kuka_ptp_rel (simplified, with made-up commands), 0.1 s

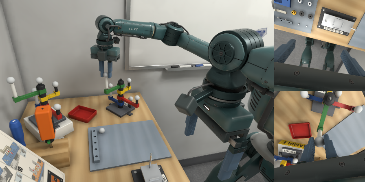R joints 115 52 -109 60 -78 98 126, 538 -449 224, 0 -1 -100, -87 50 -1, 22. L joints 117 27 -92 98 -65 97 -108, 414 78 271, 0 0 -100, 0 -100 0, 110. Torso joints 332. Base. Camera 645 306 555, -28 -84 -47, -96 29 5

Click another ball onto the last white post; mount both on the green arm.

R: PTP_REL {A1 -0.29, A2 0.17, A3 -0.03, A4 0.30, A5 -0.05, A6 -0.37, A7 0.13}
R: GRIP(0.0)
